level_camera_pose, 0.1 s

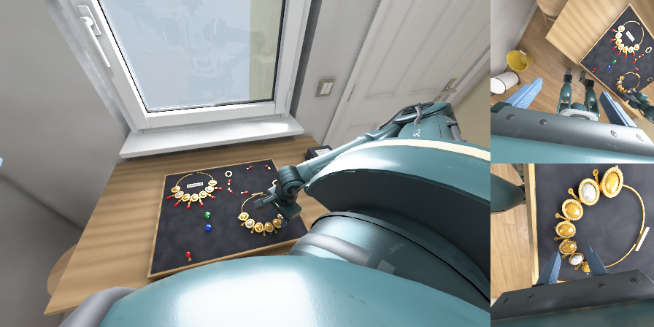R 118 546 289, 0 100 1, -55 -1 83, 46. L -344 126 100, 0 100 0, 77 0 64, 110. Base. Head -39 44. Camera 1403, 0 69 72, 100 0 0
R530637322500600501445499583046 L414532275500600500577500564110 B500500500 E500500

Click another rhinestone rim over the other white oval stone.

R531634333500600501473499596046 E501500
